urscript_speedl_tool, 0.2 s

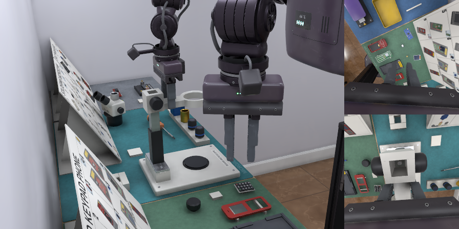R -25 364 946, 0 100 1, -32 -1 95, 36. L 94 285 508, 1 100 0, -99 0 16, 20. Base. Camera 595, -2 39 92, 100 4 0

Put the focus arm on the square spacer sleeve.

speedl(in_tool([0.003, -0.001, 0.082, 0.00, 0.00, 0.00]), a=5) # right
rq_move(254) # right
speedl(in_tool([0.000, 0.000, 0.000, 0.00, 0.00, 0.00]), a=5) # left
rq_move(208) # left
set_base([0.000, 0.000, 0.00])
